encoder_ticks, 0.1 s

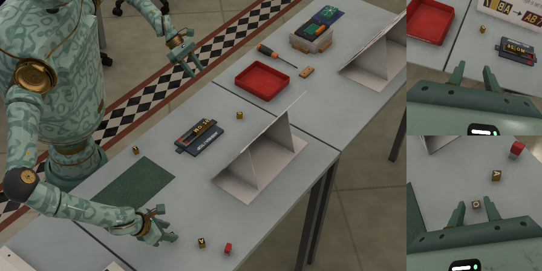R joints 65 75 -97 92 130 -23 -53, 479 -394 44, 51 44 -74, 66 -76 0, 43. L joints 3 69 -24 129 49 -49 43, 430 285 111, 64 -30 -70, -42 -91 0, 42. Torso joints 367. Base. Camera 772 -1332 1474, -13 68 -72, 98 18 -1
2793,2905,946,3090,3530,1788,1443,43,2081,2838,1775,3512,2608,1493,2533,42,367,0,0,2048

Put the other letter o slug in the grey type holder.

2770,2890,961,3068,3552,1791,1413,43,2081,2838,1776,3513,2608,1494,2533,42,367,0,0,2048
